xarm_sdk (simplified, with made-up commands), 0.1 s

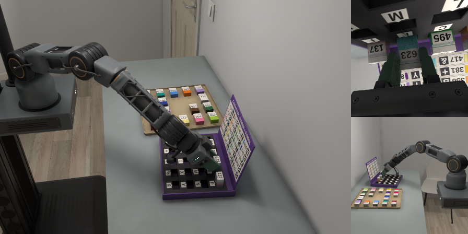R 648 -412 72, 68 -6 -73, 10 99 1, 33. Base. Camera 383 -1138 804, 15 79 -59, 98 -18 2
arm.set_servo_cartesian([648.2, -411.5, 72.0, 179.5, 43.1, 173.8])
arm.set_gripper_position(302)
base.move(0.0, 0.0, 0.0)

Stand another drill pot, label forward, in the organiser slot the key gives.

arm.set_servo_cartesian([648.2, -411.6, 66.9, 179.5, 43.1, 173.8])
arm.set_gripper_position(267)
